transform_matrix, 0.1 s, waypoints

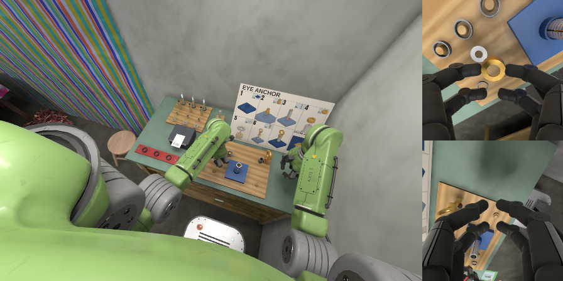R 436 -207 182, 0 0 -100, -93 -38 0, 10, tips 18 -13 147, 18 13 147, -18 13 147, -18 -13 147. L 434 106 88, 1 0 -100, -62 -78 -1, 26, tips 18 21 131, 18 -20 130, -18 -15 128, -18 15 128. Base. Camera 96 21 849, 48 16 -86, 32 -95 0
right matrix: 0.376 -0.927 0.005 0.436 -0.927 -0.376 0.001 -0.207 0.001 -0.005 -1.000 0.182; gripper: 0.010; thumb: 0.018 -0.013 0.147; index: 0.018 0.013 0.147; middle: -0.018 0.013 0.147; ring: -0.018 -0.013 0.147
left matrix: 0.783 -0.623 0.009 0.434 -0.623 -0.783 0.001 0.106 0.007 -0.006 -1.000 0.088; gripper: 0.026; thumb: 0.018 0.021 0.131; index: 0.018 -0.020 0.130; middle: -0.018 -0.015 0.128; ring: -0.018 0.015 0.128
base: 0.000 0.000 0.000

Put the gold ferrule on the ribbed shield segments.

right matrix: 0.366 -0.930 0.006 0.436 -0.930 -0.366 -0.002 -0.207 0.004 -0.005 -1.000 0.182; gripper: 0.009
left matrix: 0.782 -0.623 0.002 0.419 -0.623 -0.782 -0.003 0.039 0.003 0.001 -1.000 0.126; gripper: 0.012; thumb: 0.018 0.018 0.129; index: 0.018 -0.014 0.128
